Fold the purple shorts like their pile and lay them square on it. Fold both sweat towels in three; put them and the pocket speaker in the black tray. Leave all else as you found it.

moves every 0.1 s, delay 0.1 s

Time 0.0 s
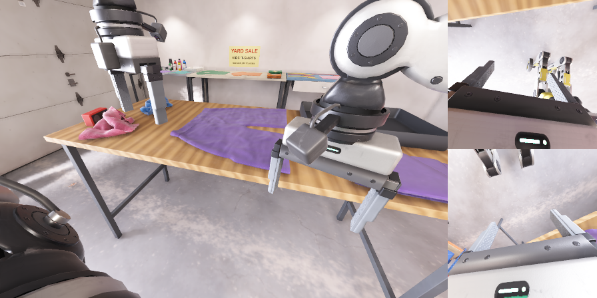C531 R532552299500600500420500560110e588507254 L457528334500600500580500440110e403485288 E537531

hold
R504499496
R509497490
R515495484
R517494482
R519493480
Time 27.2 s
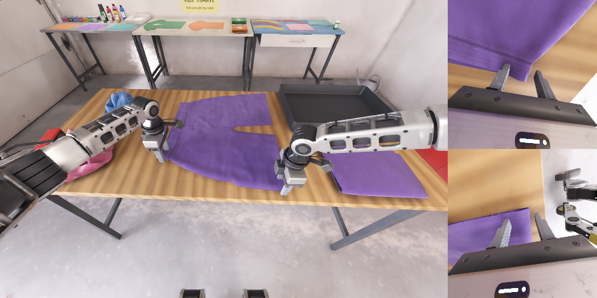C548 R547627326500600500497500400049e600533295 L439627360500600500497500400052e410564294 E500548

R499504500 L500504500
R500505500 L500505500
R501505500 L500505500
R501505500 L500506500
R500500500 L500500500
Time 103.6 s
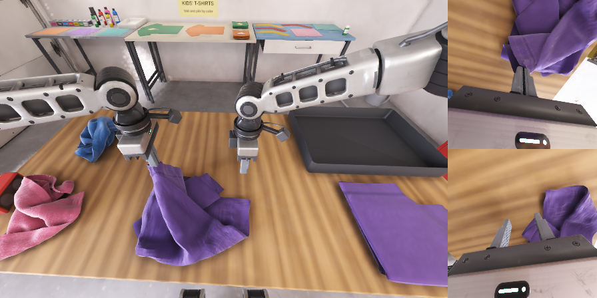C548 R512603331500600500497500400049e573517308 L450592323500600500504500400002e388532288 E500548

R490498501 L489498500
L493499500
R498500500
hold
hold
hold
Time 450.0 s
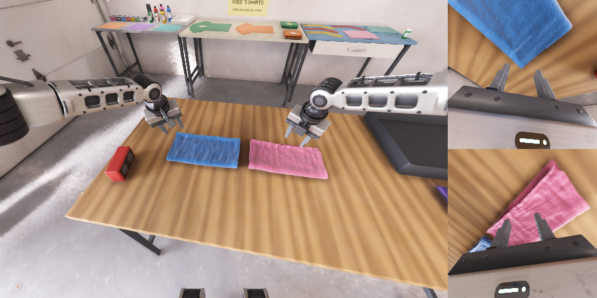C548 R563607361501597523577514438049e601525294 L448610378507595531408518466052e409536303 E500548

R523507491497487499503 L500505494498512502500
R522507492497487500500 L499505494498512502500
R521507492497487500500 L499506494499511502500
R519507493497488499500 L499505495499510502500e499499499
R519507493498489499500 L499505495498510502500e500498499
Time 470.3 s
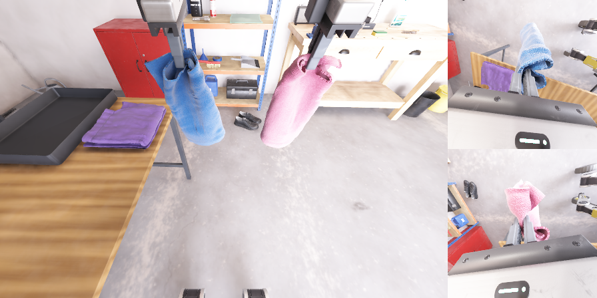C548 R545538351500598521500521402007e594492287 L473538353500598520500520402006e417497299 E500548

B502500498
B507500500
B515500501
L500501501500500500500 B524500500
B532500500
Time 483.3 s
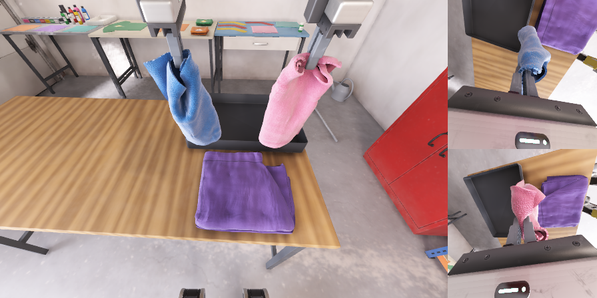C548 R545538352500598521500521402007e594492287 L473538353500598520500520402005e417497299 E500548

hold
hold
hold
hold
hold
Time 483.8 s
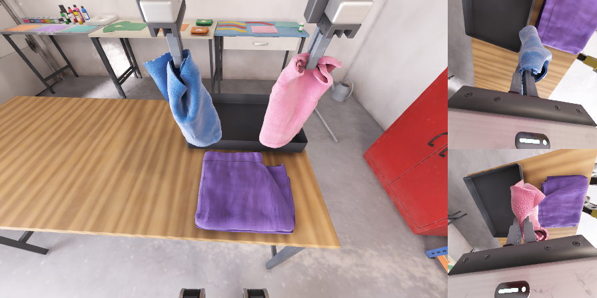C548 R545538352500598521500521402007e594492288 L473538353500598520500520402005e417497299 E500548

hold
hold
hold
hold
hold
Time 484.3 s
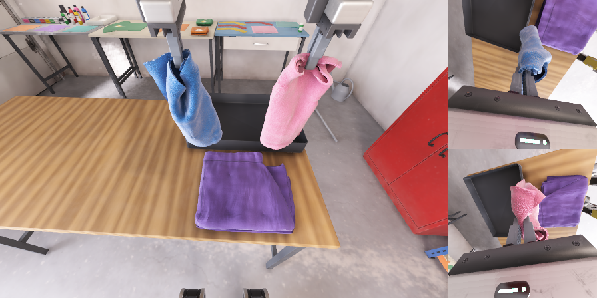C548 R545538352500598521500521402007e594492288 L473538353500598520500520402005e417497299 E500548

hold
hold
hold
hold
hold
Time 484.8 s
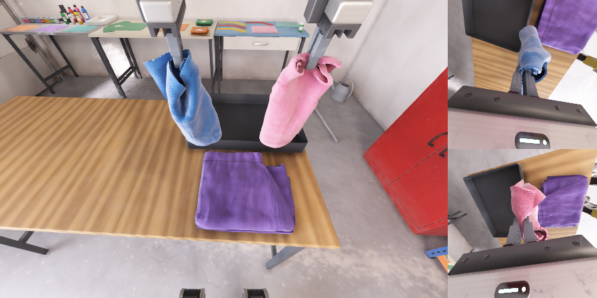C548 R545538352500598521500521402007e594492288 L473538353500598520500520402005e417497299 E500548

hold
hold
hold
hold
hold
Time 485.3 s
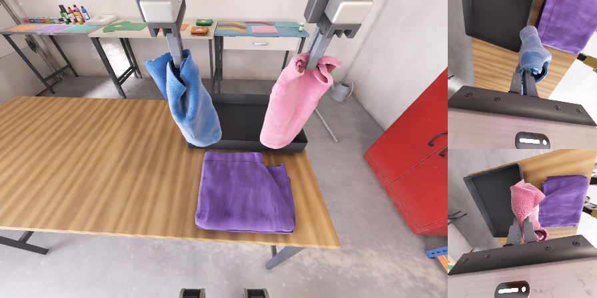C548 R545538352500598521500521402007e594492288 L473538353500598520500520402005e417497299 E500548

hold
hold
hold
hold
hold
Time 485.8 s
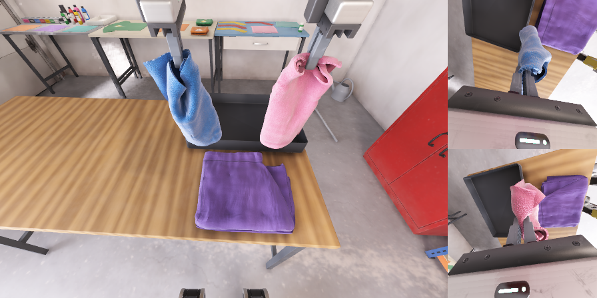C548 R545538352500598521500521402007e594492288 L473538353500598520500520402005e417497299 E500548

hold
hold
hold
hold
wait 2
B505500498
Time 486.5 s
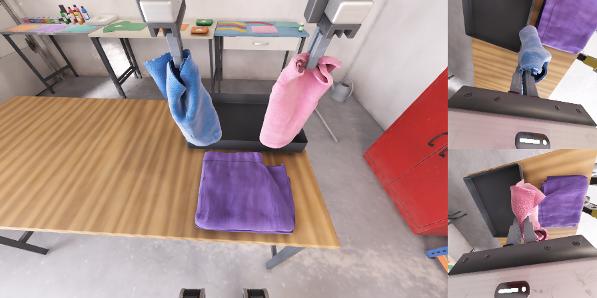C548 R545538352500598521500521402007e594492288 L473538353500598520500520402005e417497299 E500548

B519500494
B535500490
B545499488
B545499487
B536500490
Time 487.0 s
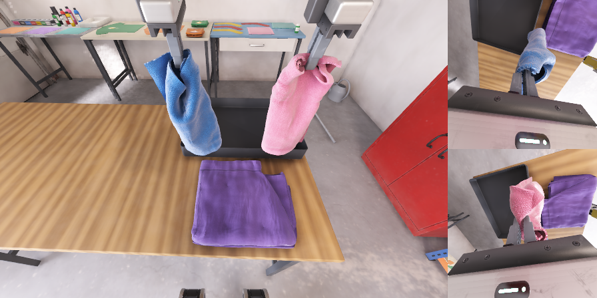C548 R545538351500598521500521402007e594492287 L473538353500598520500520402005e417497299 E500548

B519500494
hold
hold
hold
hold
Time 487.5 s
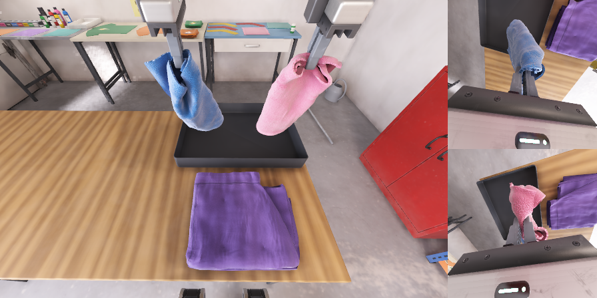C548 R545538352500598521500521402007e594492288 L473538353500598520500520402005e417497299 E500548

hold
hold
hold
hold
hold
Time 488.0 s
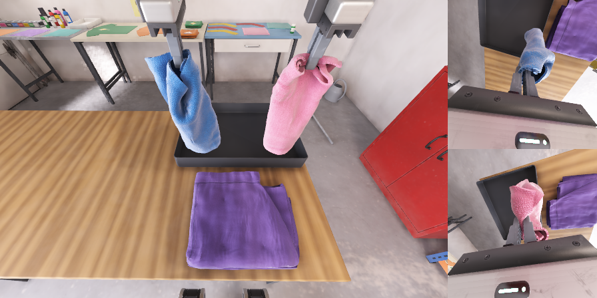C548 R545538352500598521500521402007e594492288 L473538353500598520500520402005e417497299 E500548

hold
R500500500 L500500500
R500501503501500500500 L502501503501500500500
R500502507503500500500 L504502507503500500500
R501502510504499500500 L506503510504500500500
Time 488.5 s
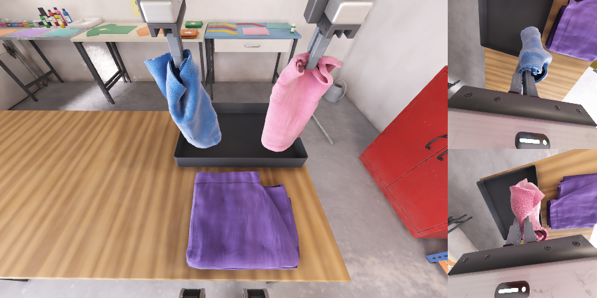C548 R545538352500598521500521402007e594492288 L473538353500598521500521402005e417497299 E500548

R501502511504499500500 L506503511505499500500
R501503512505500500500 L507503512505499500500
R500503513506500500500 L507503513506500500500
R500503514506500500500 L508503513506500500500
R501504515506500500500 L508503514506500500500
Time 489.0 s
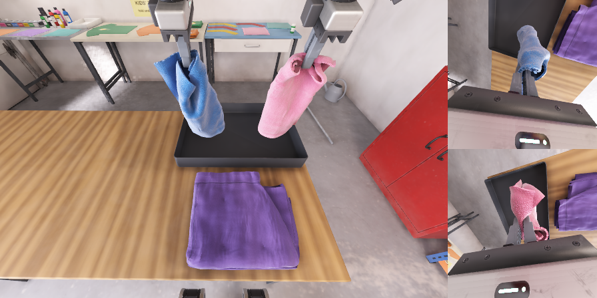C548 R546540358500596529500529404007e594494289 L477540359500596529500529404005e420498301 E500548

R501504516507500500500 L509503515507500499500
R501504517507499500500 L510504517507500499500
R501504517507499500500e498501502 L510504517507500500500
R501504518508500500500 L510504518508500500500
R501503519508500500500 L510504518508500500500
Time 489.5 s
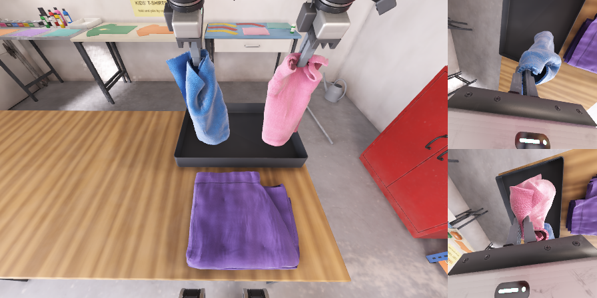C548 R546542367500592539501539408007e593495290 L482542368500592539500539408005e425500303 E500548

R501504519508500500500 L510504518508500500500e511500503
R501504519508500500500 L511505519508500500500
R501504519508500500500 L511504519509500500500
R501504519508500500500 L511504519509500500500
R501504519508500500500 L511503519508500500500
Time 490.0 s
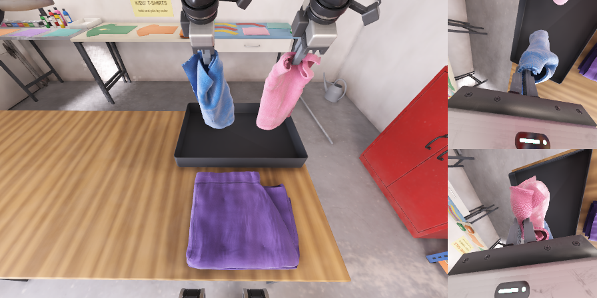C548 R546544377500586552500552414007e592498292 L487545378500586551500551414005e431501305 E500548

R501505519508500500500 L511504518508500500500
R501504519508500500500 L511504518508500500500
R501504519508500500500 L511504518508500500500
R501503518508500500500e496502504 L511503517508500500500
R501503517508500500500 L510504517508500500500
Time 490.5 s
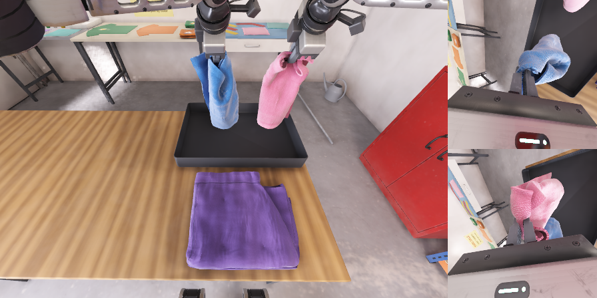C548 R547547387500578563500563422007e591501295 L493547387500578563500563422005e438505307 E500548

R501503516508500500500 L509503516508500499500
R501503516507500500500 L509503515507500499500
R501502515506500500500 L508503515506500500500
R500502514506500500500 L509503514506500500500
R501503513506500500500 L508502512506500500500
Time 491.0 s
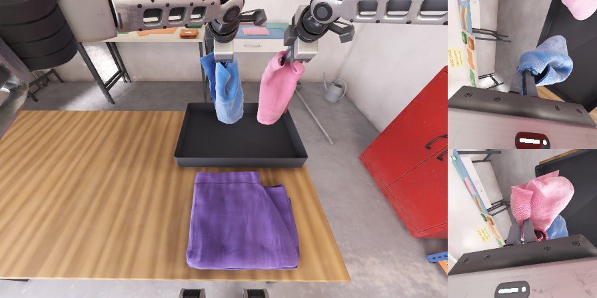C548 R547549396500570572500572430007e589503297 L498549396500570572501572430005e444509308 E500548

R501502512506500500500 L507502511506500500500
R501502511505500500500 L506501511505500500500
R500502510505500500500 L505502510505500500500
R500501509504500500500 L505502508504500500500
hold
